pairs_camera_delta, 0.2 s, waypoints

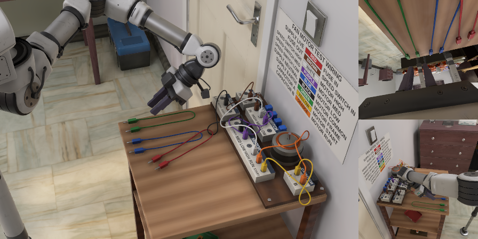R -75 -37 1375, -71 64 30, 28 65 -71, 24. Base. Camera 1802, -1 -74 -68

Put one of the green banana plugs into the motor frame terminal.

position x=-4 y=+16 z=+16 rotation rx=-0.5 ry=-1.3 rz=+1.5 | base forward=+0 left=+0 turn_left=+0.0
